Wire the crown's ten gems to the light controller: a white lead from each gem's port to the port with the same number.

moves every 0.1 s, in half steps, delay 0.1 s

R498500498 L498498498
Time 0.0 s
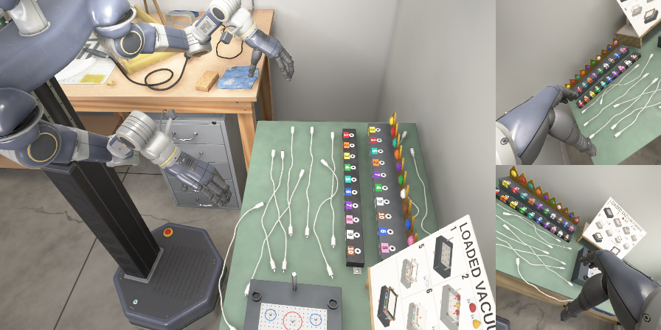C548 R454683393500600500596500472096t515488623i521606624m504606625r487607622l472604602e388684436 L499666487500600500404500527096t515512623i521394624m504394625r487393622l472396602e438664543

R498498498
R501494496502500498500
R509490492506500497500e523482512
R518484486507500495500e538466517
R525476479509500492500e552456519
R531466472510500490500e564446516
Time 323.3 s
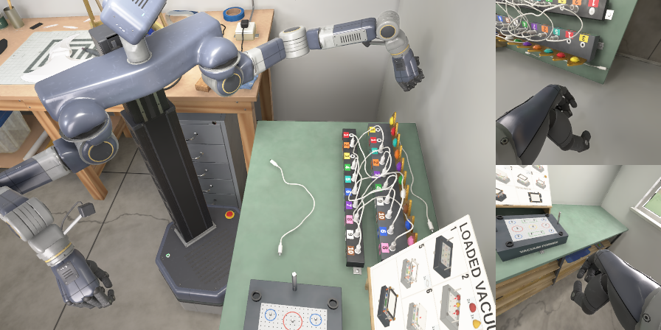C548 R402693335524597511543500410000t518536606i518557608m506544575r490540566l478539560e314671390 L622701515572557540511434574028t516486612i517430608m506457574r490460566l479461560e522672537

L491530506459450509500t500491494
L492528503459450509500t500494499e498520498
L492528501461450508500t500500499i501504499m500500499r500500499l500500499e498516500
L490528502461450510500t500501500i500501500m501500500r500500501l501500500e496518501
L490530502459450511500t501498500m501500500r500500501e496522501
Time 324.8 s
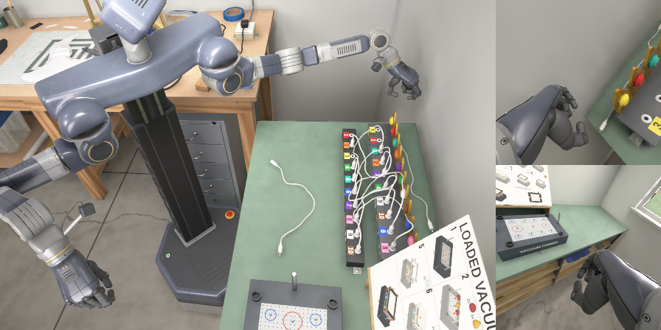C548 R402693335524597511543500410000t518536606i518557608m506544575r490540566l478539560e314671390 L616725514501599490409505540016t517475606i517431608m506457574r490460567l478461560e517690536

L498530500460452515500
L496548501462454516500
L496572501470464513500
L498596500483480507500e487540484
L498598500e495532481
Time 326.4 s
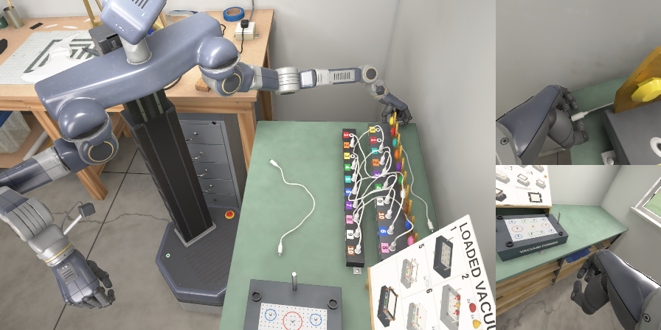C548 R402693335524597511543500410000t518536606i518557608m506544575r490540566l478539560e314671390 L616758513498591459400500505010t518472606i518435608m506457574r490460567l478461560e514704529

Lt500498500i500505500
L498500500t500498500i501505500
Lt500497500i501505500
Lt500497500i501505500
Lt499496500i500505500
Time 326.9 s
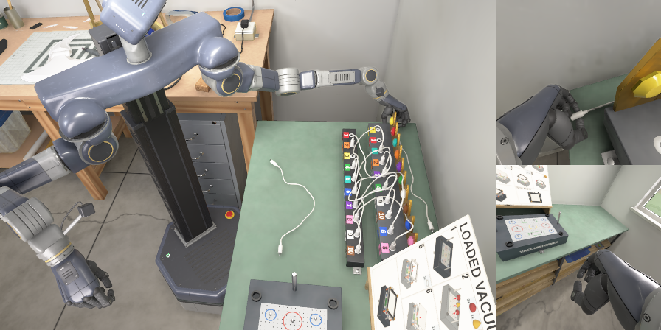C548 R402693335524597511543500410000t518536606i518557608m506544575r490540566l478539560e314671390 L616759513498591459400500505003t518468606i519442608m506457574r490460567l478461560e514705529

Li500505500
Lt500499499i500503498r500500499l501500499
L498500502t501495496i501506495m500500498r500500497l501500497
L498494502t501490494i502510493m501500497
L498482500t500493497i501507496m501500497r500500497l501500497
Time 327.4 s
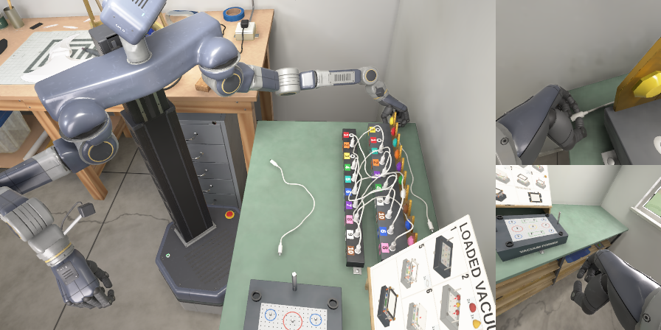C548 R402693335524597511543500410000t518536606i518557608m506544575r490540566l478539560e314671390 L616759513498591459400500505000t518466605i519444607m506457572r490460564l479461558e514705529

L498468500t500498499i501504498m500500497r500500497l501500497
L498460502m500500497r500500497
L498454502m500500497r500500497l500500498
L498454500m500500497r500500497l500500498
L498462500
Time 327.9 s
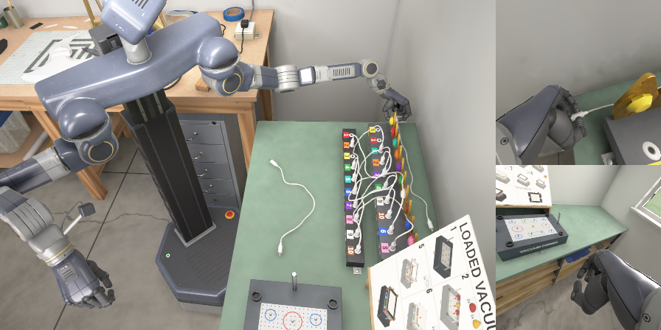C548 R402693335524597511543500410000t518536606i518557608m506544575r490540566l478539560e314671390 L616749513499591459400500504000t518466606i519444607m507457567r491460560l479461554e513703532

L498470500m500500497r500499497l500499498
L498482500
hold
L498498500m500499498r499499499l500499499
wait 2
L498492500500502500500m500499499r500498499l500499499
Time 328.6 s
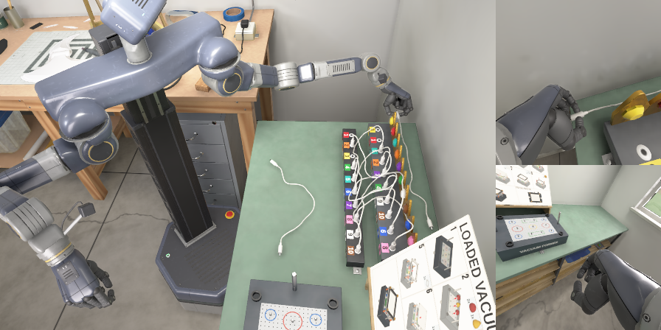C548 R402693335524597511543500410000t518536606i518557608m506544575r490540566l478539560e314671390 L616745513498591459400500505001t518466606i519444608m507456563r490459557l478459551e513702533

L500484500498506500500
L500472500498508498500
L498462500499508494500e502484512
L498452500499508492500
L498442500496510490500
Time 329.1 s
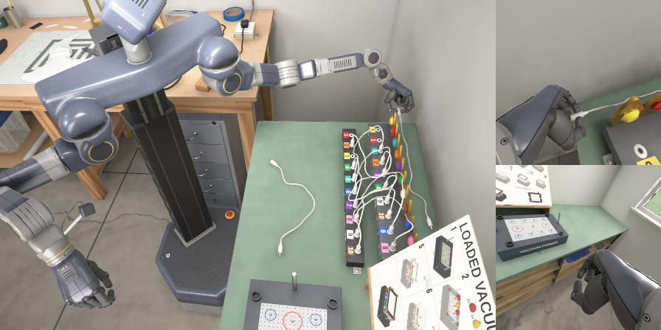C548 R402693335524597511543500410000t518536606i518557608m506544575r490540566l478539560e314671390 L616738513498591459401503510001t518466606i519444608m507455562r490457556l478458551e514698534

L498430498494510487500
L496420499493510485500
L497408494493512481500
L497398492492512479500e496482515
L494388491490512475500e497480517
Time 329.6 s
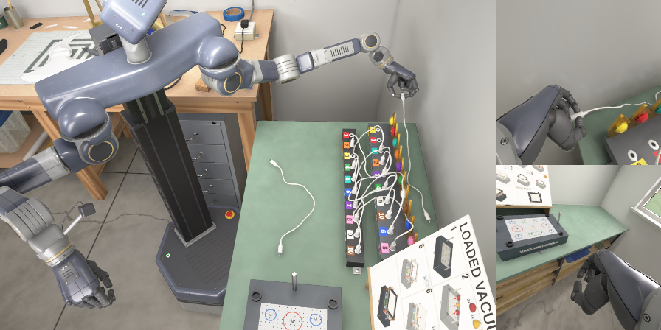C548 R402693335524597511543500410000t518536606i518557608m506544575r490540566l478539560e314671390 L616717511507588454404518520001t518466606i519444608m507455562r490457556l478458551e513695538

L494378491488514474500e500480510
L494366489485514470500e505478507
L493358485485514468500e509474505
L489354484485514468500e512470502
L487350482484514466500e516468497
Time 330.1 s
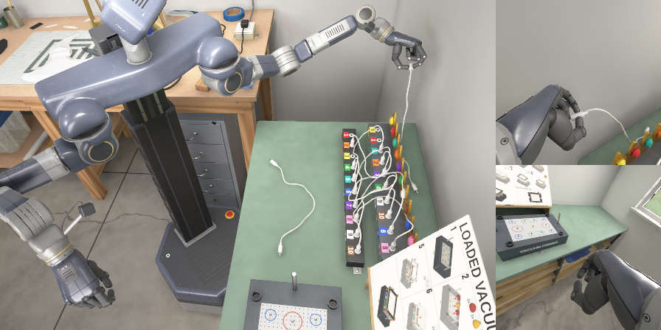C548 R402693335524597511543500410000t518536606i518557608m506544575r490540566l478539560e314671390 L616681508523578442415546527001t518466606i519444607m507455562r490457556l478458551e515688540

L485350480484512464500t501497498e515470495
L481352481484512464500e517468493
L474354480484512464500t501496497i501506497e517468491
L468358479486512464500t500494497i501507497e516472487
L458370480486516466500t500493496i501508496e516472487
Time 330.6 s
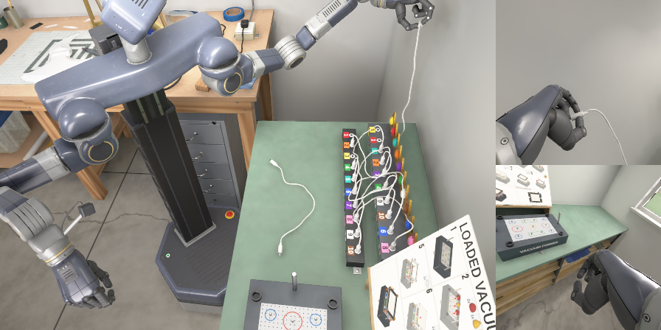C548 R402693335524597511543500410000t518536606i518557608m506544575r490540566l478539560e314671390 L611640501539559429439574528001t518465606i519444608m507455562r490457556l478458551e519679538

L448382482485520468500t500492496i501509495e516474487
L441396485487522470500t501491495i502510494e513476490
L433412489490524473500e511480490
L426432494490528475500t501489495i502512494e507488493
L423452498492530477500t501491496i502510495
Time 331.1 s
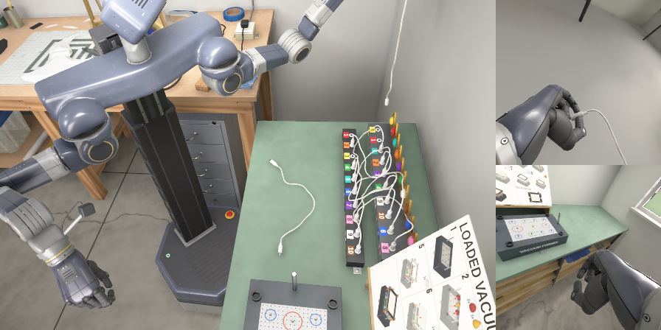C548 R402693335524597511543500410000t518536606i518557608m506544575r490540566l478539560e314671390 L596611496537539415468591528001t518465606i519444608m507455562r490457556l478458551e522673536

L417472503495532481500t501489495i501511494
L414488506497532484500t502488494i500512493
L414506506504530485500
L416522506508528485500e491520508
L417538503512526488500
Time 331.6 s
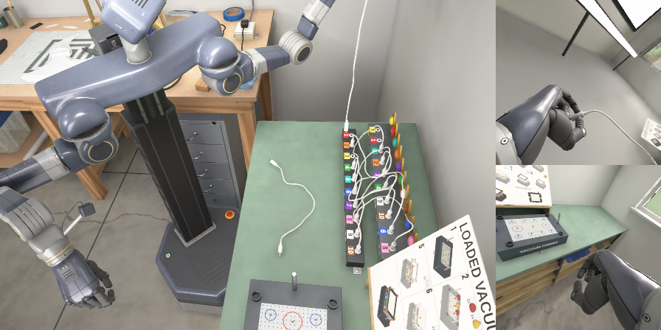C548 R402693335524597511543500410000t518536606i518557608m506544575r490540566l478539560e314671390 L573607497518533407493594532001t518466606i519445608m507455562r490457556l478458551e522676536

L419552501518522489500
L425566498523516490500
L430576495525510490500e474546514
L440582494529504489500e468544517
L450584490532498487500e468542515
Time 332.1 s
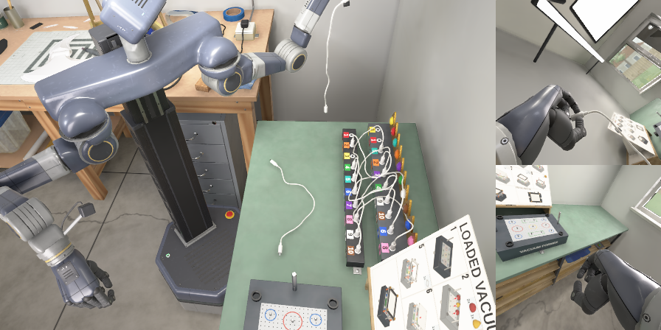C548 R402693335524597511543500410000t518536606i518557608m506544575r490540566l478539560e314671390 L553625496509549413508587549001t518466606i519445608m507455562r490457556l478458551e516688539

L457586483534492486500e467542511
L462586476536488486500e467542509
L466584465538488486500e472536505
L471582456539490488500e476532502
L475576449537492490500e483526497
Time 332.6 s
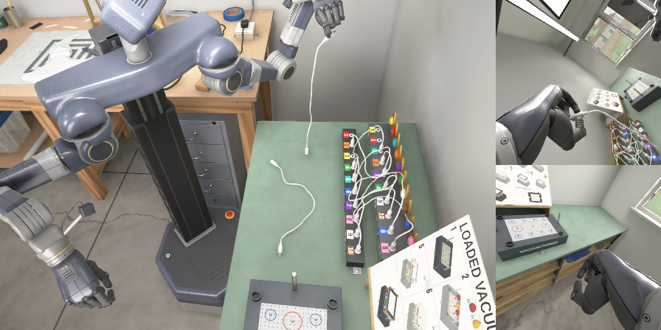C548 R402693335524597511543500410000t518536606i518557608m506544575r490540566l478539560e314671390 L543649490524573435513564576001t518466606i519445608m507455562r490457556l478458551e507698541

L479574445533494493500e489522494
L480572440532500495500
L482572438530506499500
L479570436529512503500
L479572435526516508500
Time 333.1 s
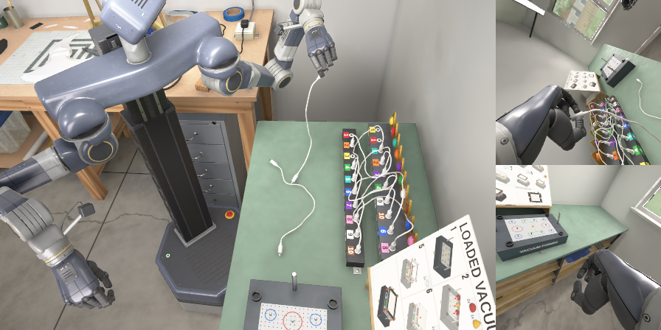C548 R402693335524597511543500410000t518536606i518557608m506544575r490540566l478539560e314671390 L538670474527588461515537592001t518466606i519445608m507455562r490457556l478458551e507704537

L477572433525524514500e520506474
L477572431523530518500
L476574429522534523500
L476578425521538527500e531494467
L475578421519540529500e534482472
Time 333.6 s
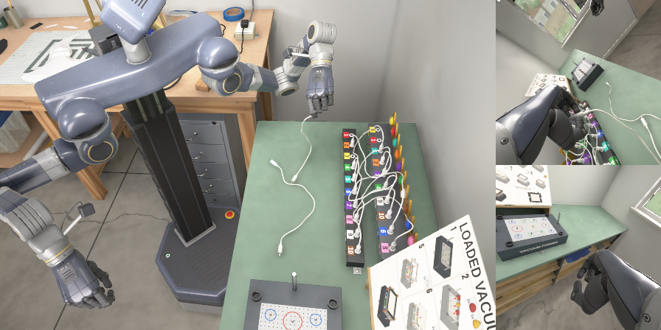C548 R402693335524597511543500410000t518536606i518557608m506544575r490540566l478539560e314671390 L531692455504597478536520591001t518466606i519445608m507455562r490457556l478458551e515705528

L475578419517540528500e539480463
L474580415516536524500e541490441
L476582413515532520500e538500423
L477584409514530514500e532506410
L477584407514528512500e529502402
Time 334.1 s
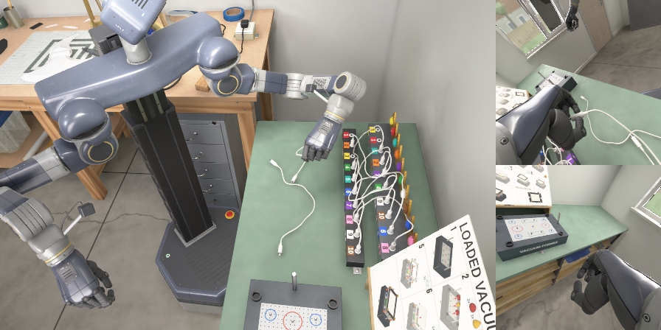C548 R402693335524597511543500410000t518536606i518557608m506544575r490540566l478539560e314671390 L523714433476597498561516577001t518466606i519445608m507455562r490457556l478458551e525703510

L477582409513524508500e522498401
L478578412513520504500e514498400
L481574420512516502500e507496404
L482568426510512500500e501492407
L484562430508510499500
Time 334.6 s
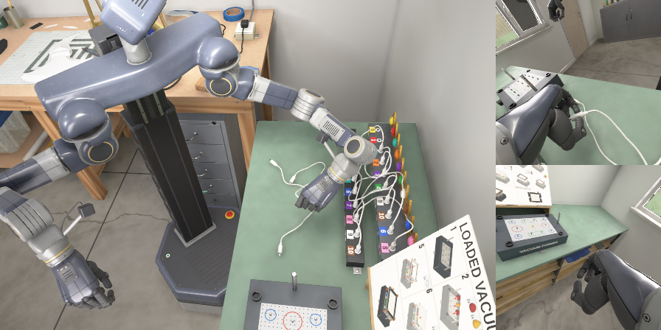C548 R402693335524597511543500410000t518536606i518557608m506544575r490540566l478539560e314671390 L518736409471594517575511565001t518466606i519445608m507455562r490457556l478458551e528701483

L487556435507508495500
L489550443505506493500
L490544451505504493500
L493536459505502493500
L495528466503502493500
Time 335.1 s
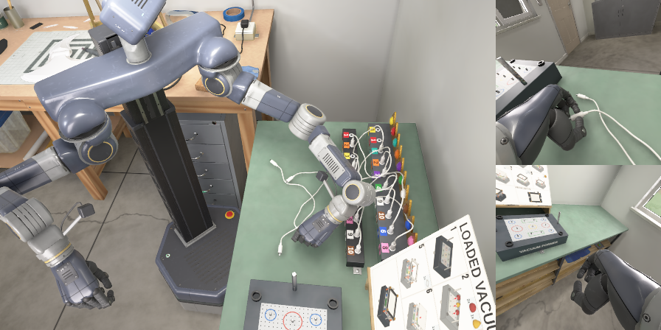C548 R402693335524597511543500410000t518536606i518557608m506544575r490540566l478539560e314671390 L514751393476594526579503561001t518466606i519445608m507455562r490457556l478458551e524699463

L496520476501502496500
L497516484t501492495i502508495
L499514492500500498500t501495497i501505497
L498514498
L500512502
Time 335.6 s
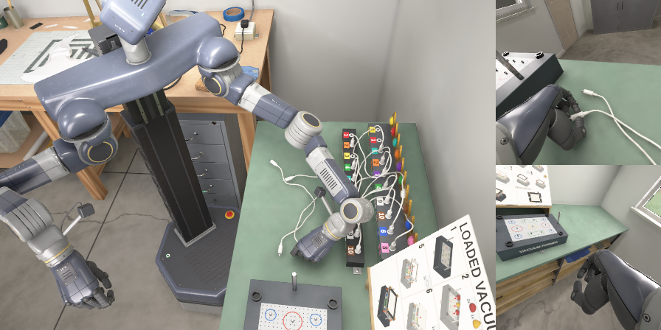C548 R402693335524597511543500410000t518536606i518557608m506544575r490540566l478539560e314671390 L514756387480594528580500560001t518466606i519444608m507455562r490457556l478458551e521699457

L501508504
hold
L498500502
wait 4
L501498504
hold
L501500504
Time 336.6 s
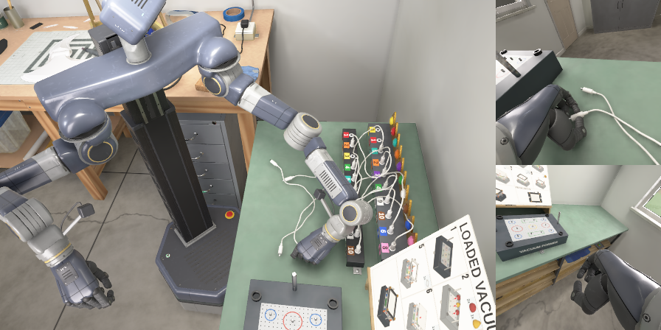C548 R402693335524597511543500410000t518536606i518557608m506544575r490540566l478539560e314671390 L514758388480594527580500560001t518466606i519444608m507455562r490457556l478458551e521699457

hold
hold
L500498502
Lt500498499i501503498
Lt499500500i500501500
Lt500502500i500499500
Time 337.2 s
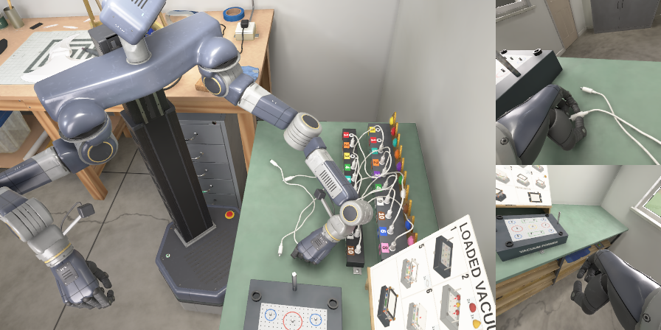C548 R402693335524597511543500410000t518536606i518557608m506544575r490540566l478539560e314671390 L514758388480594527580500560002t518466606i519444609m507455562r490457556l478458551e521699457

Lt500503500i499497500
Lt501504499i500496499
Lt500508501i499490499m500501503r500501502l500501501
Lt499508501i499489499m500501506r500503503l501502505
Lt499504500m500500507r500502506l500501504
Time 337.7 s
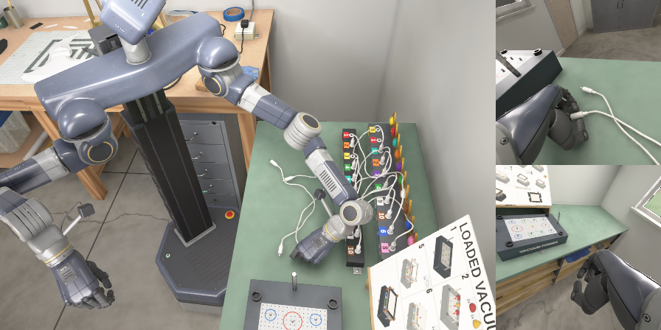C548 R402693335524597511543500410000t518536606i518557608m506544575r490540566l478539560e314671390 L514758388480594527580500560015t518475607i518434608m507456565r490459558l478459552e521699457

Li499497500m500500506r500501504l501502504
Lm500500505l500501504
Lm500501504r500500502l501501504
L500496502r500500502
L500486502r500500502
